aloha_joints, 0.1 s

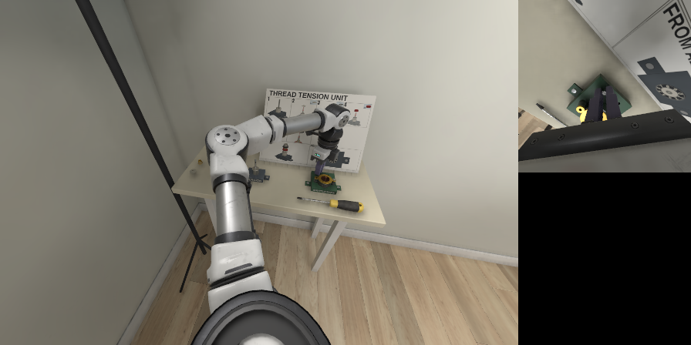R joints -19 104 94 83 75 88 -111, 776 -224 35, 0 0 -100, 75 -67 0, 8. Torso joints 537. Base. Head 1 42. Camera 253 2 495, 74 2 -67, 2 -100 0
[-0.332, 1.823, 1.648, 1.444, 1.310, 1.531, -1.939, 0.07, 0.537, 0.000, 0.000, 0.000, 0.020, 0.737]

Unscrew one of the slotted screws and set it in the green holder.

[-0.332, 1.819, 1.652, 1.447, 1.314, 1.526, -1.936, 0.00, 0.537, 0.000, 0.000, 0.000, 0.020, 0.737]
